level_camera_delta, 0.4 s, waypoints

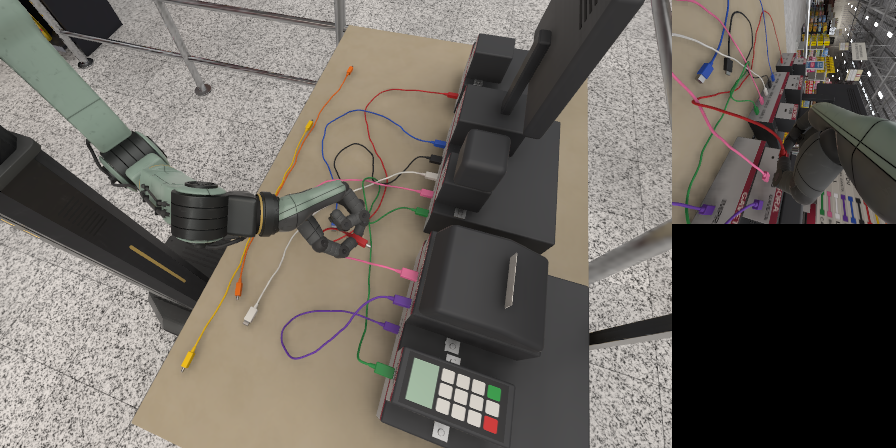R 21 501 228, 70 59 -39, 53 -7 84, 0, tips 22 42 129, 25 68 131, 8 54 75, -14 52 67. Base. Camera 679, -4 89 46, 100 5 0

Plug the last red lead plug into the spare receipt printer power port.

R552508513501473499501t504521488i504479486m500500500r500500500
